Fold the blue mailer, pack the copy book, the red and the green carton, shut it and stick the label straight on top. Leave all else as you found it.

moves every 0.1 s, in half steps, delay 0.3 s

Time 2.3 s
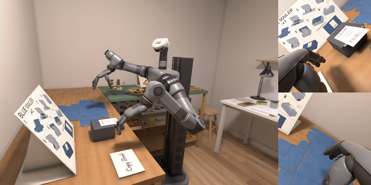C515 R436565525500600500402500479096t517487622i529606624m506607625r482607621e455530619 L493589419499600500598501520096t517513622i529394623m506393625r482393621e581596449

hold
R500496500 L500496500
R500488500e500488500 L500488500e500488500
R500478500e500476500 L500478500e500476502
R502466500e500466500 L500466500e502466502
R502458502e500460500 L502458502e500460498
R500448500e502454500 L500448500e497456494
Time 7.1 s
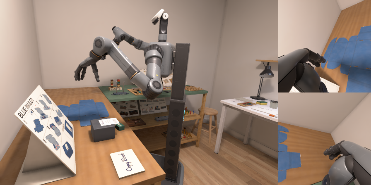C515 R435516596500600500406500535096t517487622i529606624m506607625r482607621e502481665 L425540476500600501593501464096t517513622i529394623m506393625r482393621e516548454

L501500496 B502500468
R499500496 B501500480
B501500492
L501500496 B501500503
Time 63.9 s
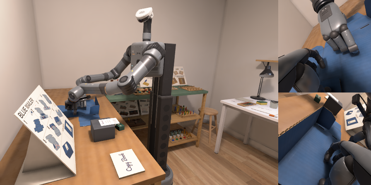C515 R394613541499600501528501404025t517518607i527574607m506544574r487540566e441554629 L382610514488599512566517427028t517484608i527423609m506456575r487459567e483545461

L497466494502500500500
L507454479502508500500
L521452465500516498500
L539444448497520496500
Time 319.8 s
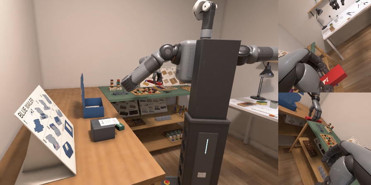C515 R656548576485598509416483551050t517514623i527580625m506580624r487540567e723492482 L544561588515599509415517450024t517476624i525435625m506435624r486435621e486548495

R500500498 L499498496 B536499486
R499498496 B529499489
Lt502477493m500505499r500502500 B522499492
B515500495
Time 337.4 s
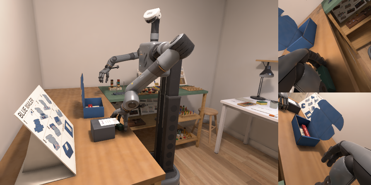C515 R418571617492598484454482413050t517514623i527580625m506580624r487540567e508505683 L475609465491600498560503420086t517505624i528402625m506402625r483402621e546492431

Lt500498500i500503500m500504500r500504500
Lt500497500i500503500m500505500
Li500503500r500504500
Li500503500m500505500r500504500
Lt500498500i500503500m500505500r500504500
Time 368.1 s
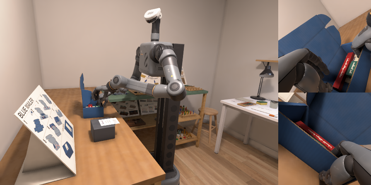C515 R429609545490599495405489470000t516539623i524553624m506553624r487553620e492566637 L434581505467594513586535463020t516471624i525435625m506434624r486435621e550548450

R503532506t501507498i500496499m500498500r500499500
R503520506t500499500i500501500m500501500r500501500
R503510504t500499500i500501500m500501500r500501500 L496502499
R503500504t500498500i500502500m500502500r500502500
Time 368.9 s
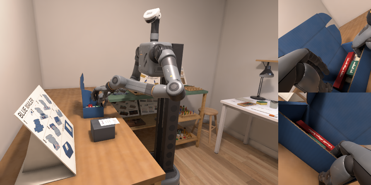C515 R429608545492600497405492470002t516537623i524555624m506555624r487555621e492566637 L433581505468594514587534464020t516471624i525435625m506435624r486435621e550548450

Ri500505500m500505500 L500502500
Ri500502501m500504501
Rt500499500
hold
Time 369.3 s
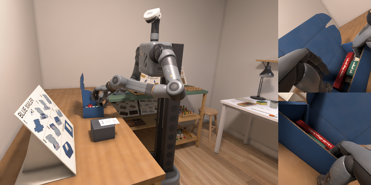C515 R430608545492600497405492470018t516530623i525564624m506563624r486564621e492566637 L433581505468594514587534464020t516471624i525435625m506435624r486435621e550548450

Ri500501500
R498504498m500502501
hold
Ri500502500
hold
R500490500500502500500t500504500i500496500m500496500r500496500 Lt500501499i500499500m500499500r500499500
R500468502
R500448502500502502500m500495500r500496500
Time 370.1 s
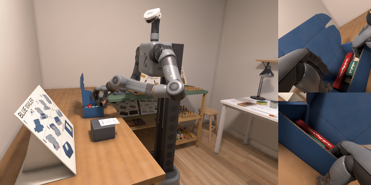C515 R429608545492600497405492470020t517529623i525565624m506565624r486565621e492566637 L434581505468594514586534464020t516471624i525435625m506435624r486435621e550548450

R500440502500502502500t500503500i500495500m500495500r500496500e490496497 Lt500501500
R500436500t500503500m500495500r500496500e485496496 L507512517499490496500
R500434500i500495500m500495500r500496500e483498492 L517536548498470488500
R475446512496488501500t500503500i500495500m500495500r500496500 L514540567499454482500
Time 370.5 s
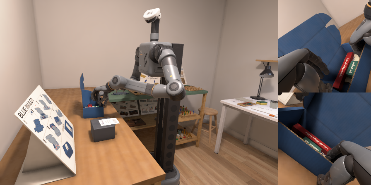C515 R429602545492600497405491471013t517532623i525561624m506561624r486562621e492566637 L433581505468594514587534464021t516472623i525434625m506434624r486434621e550548450

R432466534487466506500t500503500i500495500m500495500r500496500 L496520569499448480500
R410486560481448511500t500503500i500495500m500496500r500496500 L492502556497446478500
R417498579477440511500t500504500r500496500 L507496535497446478500
R433500581475442512500 L516500514499452480500
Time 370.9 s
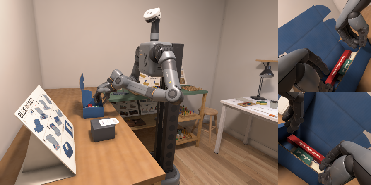C515 R428589546491599496406490469004t517535623i524556625m506555625r487557621e488565638 L436587513474596508594527481022t516473623i525434625m506434624r486434621e551560465

R444498573478446513500t500504501 L509510493500466486500
R448496562482452513500t500502499i500498499m500499499r500499500 L497514482499478490500
R456496543485466508500t501511496i499492497m500497498 L494510485499486494500
R467498525490482503500t501512495i499493497
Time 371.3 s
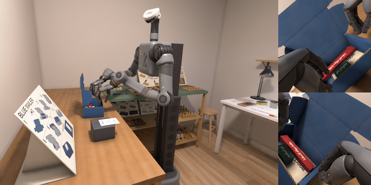C515 R411587560489597477427476436000t517539623i524552625m506551625r487552621e484547661 L437587520487599500598512518022t516473623i525434625m506434624r486434621e543570485

R480500513494490501500t501506498i500496498m500499499 L498500500
R493502495496486501500t501502499i500498499m500499500e444428488
R493502497496486501500
R476496518496494503500m500499500
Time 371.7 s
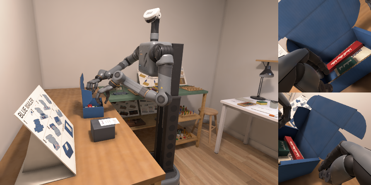C515 R402587568490593464447465423000t516541623i524551625m506550624r487551621e472522671 L436589518492600499596508528022t516473623i525434625m506434624r486434621e541571489

R471498520497498505500
R480500513496494503500e454438464 Le498500500
R486500514496490503500e453436458
R480494517496490503500 Le497498492
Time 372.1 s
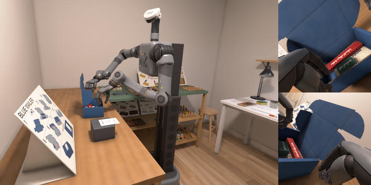C515 R399587569492591460454461420000t517540623i524552625m506550624r487551621e459504667 L436589518492600498596508528022t516473623i525434625m506434624r486434621e541571489

R484500513498490502500
R481502507496484503500
R456496502489468506500
R433494496483452511500
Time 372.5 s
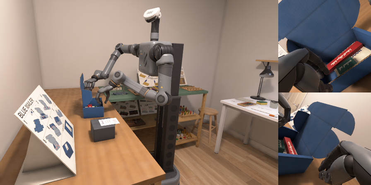C515 R395586572492590457459458419000t517540623i524552625m506550624r487551621e451493660 L436589518492600499596508528022t516473623i525434625m506434624r486434621e541571488

R437494469479444511500
R453494440479442511500
R480494430483452511500
R500494433487464508500
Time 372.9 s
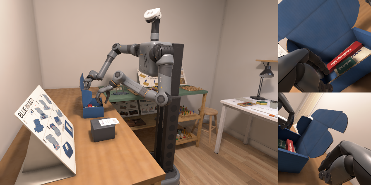C515 R386585573498586449481450416000t517540623i524552625m506550624r487551621e443495650 L437588518492600498596508528022t516473623i525434625m506434624r486434621e541571488

R508496458491480505500
hold
hold
R498500502
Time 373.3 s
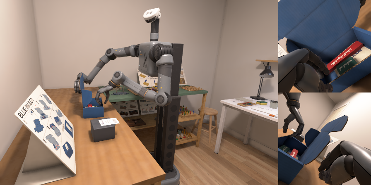C515 R381584559513580441514439422000t517540623i524552625m506550624r487551621e433508630 L436589518492600499596508528022t516473623i525434625m506434624r486434621e541571488

hold
hold
L502500500
R500498500 L504498501
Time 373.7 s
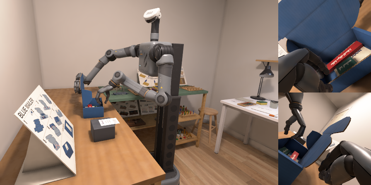C515 R382584557514578440517438423000t517540623i524552625m506550624r487551621e433509628 L436589518492600498596508528022t516473623i525434625m506434624r486434621e541571488

L506496501
hold
hold
hold
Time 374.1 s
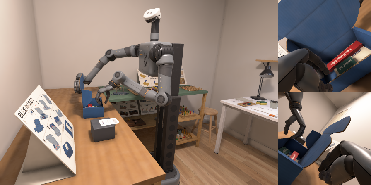C515 R382584557513579440517438423000t517540623i524552625m506550624r487551621e433509628 L437589518492600499596508528022t516473623i525434625m506434624r486434621e541571488

L498518500
L498536500498502500500
L500544500
L500542500
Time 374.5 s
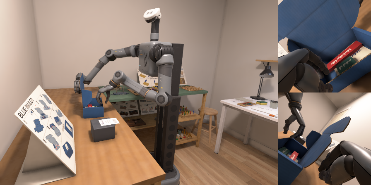C515 R381583557513579440517438423000t517540623i524552625m506550624r487551621e433509628 L437589518492600499596508528022t516473623i525434625m506434624r486434621e541571488

L500540500
L500540500
L500540500
L500538500
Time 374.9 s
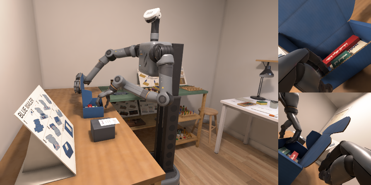C515 R381583557513579440517438423000t517540623i524552625m506550624r487551621e433509628 L437598518492600498596508527022t516473623i525434625m506434624r486434621e543571487

L502522500
L502508500
hold
hold
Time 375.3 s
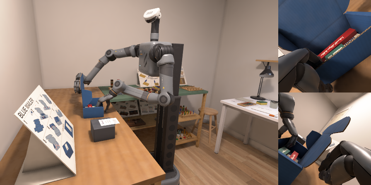C515 R381584557513579440517438423000t517540623i524552625m506550624r487551621e433509628 L437606518492600498596508527022t516473623i525434625m506434624r486434621e545571487

hold
Lt500498500i500503500m500503500r500503500
Lt500496500i499505500m500505500r501506500
Lt500496500i499506500
Lt500496500i499506500m500505500r501506500
Lt500496500i499507499m500505500r501506500
Lt500496500i499507499m500505500r501506500
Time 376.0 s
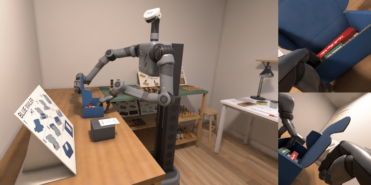C515 R381583557513579440517438423000t517540623i524552625m506550624r487551621e433509628 L437606518492600498596508527018t516471623i525436625m506436625r486437621e545571487

Lt500496500i499506500m500505500r501506500
Lt500496500m500505500r500501499
Lt500496500i500499500m500505500
Lt500496500
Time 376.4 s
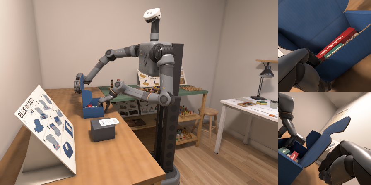C515 R381584557513579440517438423000t517540623i524552625m506550624r487551621e433509628 L437606518492600498596508527007t517466623i524444624m506442625r487444622e545571487

Lt501495498i500506498m500501499r500501500
Lt502485494i499512496m500504497r500501500
L500500500t503476489i499517493m500508495r500503499
Lt504474488i499516493r500504499
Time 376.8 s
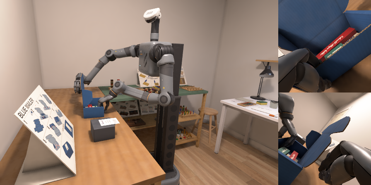C515 R381583557513579440517438423000t517540623i524552625m506550624r487551621e433509628 L437606518492600498596508527001t516463624i524445625m506446625r487445621e545571487

Li499516493m500508496r500503499
hold
Lr500503499
Li499516493
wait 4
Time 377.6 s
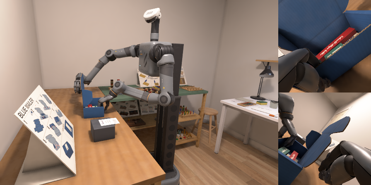C515 R381583557513579440517438423000t517540623i524552625m506550624r487551621e433509628 L437606518492600498596508527000t516461623i524448625m506447624r487447621e545571487

L500498502
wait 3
L500502500t503479491i499514494m500506497
L500508500t503482493i499512495
L500512500t503484494m500505498r500502499
L500518500t503485495i499510496m500504498
L500524500t502486495i499509496
L502528500t502487496m500503499r500501500
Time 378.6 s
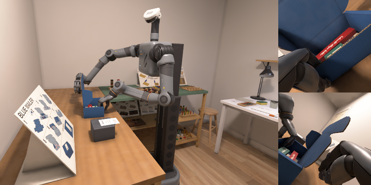C515 R382583557513579440517438423000t517540623i524552625m506550624r487551621e433509628 L437606518491600498596509527000t516462623i524448625m506447624r487447621e545571487

L502528500i499508497
L502522498t503488496
Lm500502499
hold
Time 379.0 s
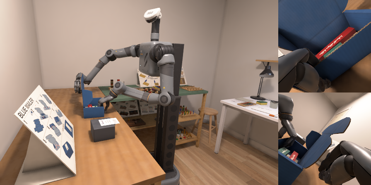C515 R382583557513579440517438423000t517540623i524552625m506550624r487551621e433509628 L437608519491600498596509527000t516462623i524448624m506447624r487447621e546571487

hold
L502522498t503480492i499511495m500504498r500502499
L502528500t504474488i499515493m500506497r500503499
L502532500t504473488i499516493m500507497
L502536498
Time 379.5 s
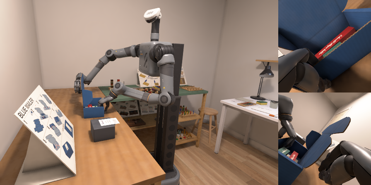C515 R382583557513579440517438423000t517540623i524552625m506550624r487551621e433509628 L436608518491600498596510527000t516463623i524449624m506448624r487447621e546571487

L502538498m500506497r500503499
hold
L504540497
hold
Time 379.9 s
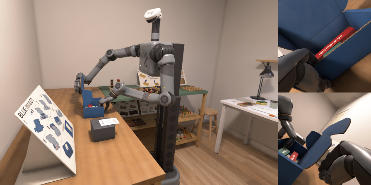C515 R382583557513579439517438423000t517540623i524552625m506550624r487551621e433509628 L436608519489599498596511527000t516463623i524450624m506449624r487448621e546570488

hold
R512502496
R528502496502500500500
R530500500502502500500
R525500502500504500500
R523502505500506498500
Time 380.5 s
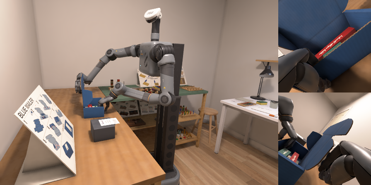C515 R385583557513579440517438423000t517540623i524552625m506550624r487551621e433508629 L436608518489599498596511527000t516463623i524450624m506449624r487448621e546571488

R525504504502506498500
R532504499504508499500
R538502494506512501500
R542502484510518501500
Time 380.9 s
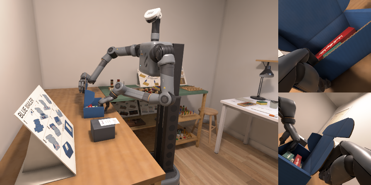C515 R391583558511579440514439422000t517540623i524551624m506550624r487551621e435503637 L436608519489599498596511527000t516463623i524450624m506449624r487448621e546571488

R543502476514526500500
R538500470516530500500
R532500467518530497500
R520500471514524498500
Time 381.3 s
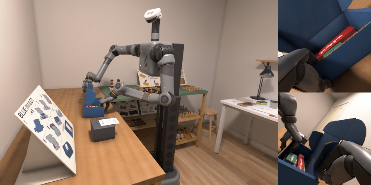C515 R400583557503583444506444418000t516540623i524550624m506550624r487551621e439498645 L436608519489599498596511527000t516463623i524450624m506449624r487448621e546571488

R512502474508518499500 L504542499
R507502477508516499500e519524521
R505504479508514499500m500501500e524544523
R505504479506512499500
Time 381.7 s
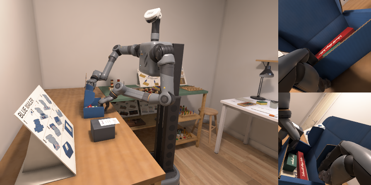C515 R406582552494588453488452413000t516540623i524551624m506549624r487551621e446497654 L436608518489599498595511528000t516462623i524449624m506449624r487448620e546571487

R504506483506512499500
R498504488504516499500
R493504491504518499500
R493504491502518500500
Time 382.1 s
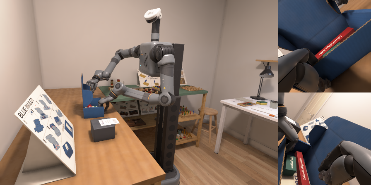C515 R408582548490590457479456413000t517540623i524551624m506550624r487551621e451508659 L436608518489599498595511528000t516462623i524449625m506449624r487448620e546571488

R495504482502522498500
R496506474502530498500
R494506471502536500500
R492504471502540500500
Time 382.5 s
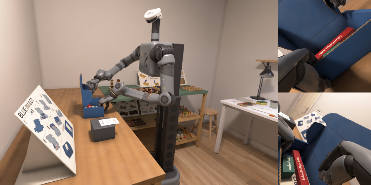C515 R408582546485591461468458415000t517540623i524551624m506550624r487551621e462528662 L436608518489599498595511528000t516462623i524449625m506449624r487448620e546571488

R490504471502540500500
R487506469500540500500
R483506470500536500500
R480506471500528500500
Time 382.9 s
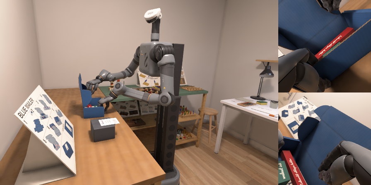C515 R407582541476591467446459426000t517540623i524551624m506550624r487551621e475550653 L436608519489599498595511528000t516462623i524449625m506449624r487448620e546571488

R476504475500518500500
R477504479500510500500
R480504487
hold
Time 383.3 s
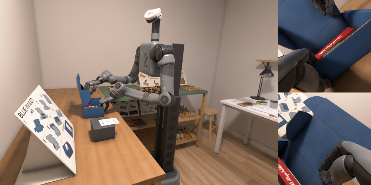C515 R404582537469591473430459441000t517540623i524551624m506550624r487551621e484564638 L436608519489599498595511528000t516462623i524449625m506449624r487448620e546571488

hold
hold
hold
hold
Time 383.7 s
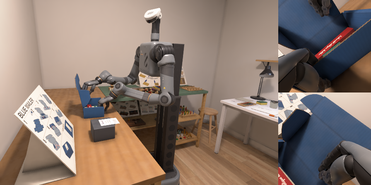C515 R402582535468591474429459443000t517540623i524551624m506550624r487551621e483565634 L436608519489599498595511528000t516462623i524449625m506449624r487448620e546571488

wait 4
R491506495502498498500
R487508496
hold
hold
hold
R509506509502484498500t501502500i500499500m500501501r500502501
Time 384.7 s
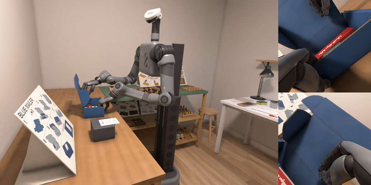C515 R401582534468591474429459442000t517540623i524551624m506550624r487550620e482565634 L436608519489599498595511528000t516462623i524449625m506449624r487448620e546571488

R529506520502470498500t500497501i500505501m500507501r500504500
R549502533503476495500t500491501i501511501m500513501r499509501
R563498541505490493500t500489500i501512500m500511500r499513500
R560494548507496493500i501510500m500509500e531470562
R548492554507492493500m500507500
